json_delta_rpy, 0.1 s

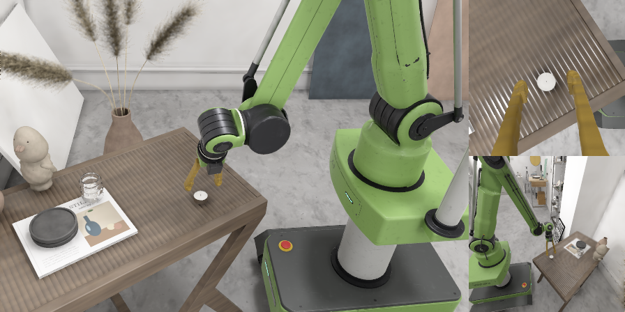R 536 -4 68, 7 -38 -92, -98 -19 1, 64. Camera 615 851 830, -14 -78 -61, -99 13 7

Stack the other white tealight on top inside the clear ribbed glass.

{"arm": {"position": {"x": 1.2, "y": -1.3, "z": -9.2}}}
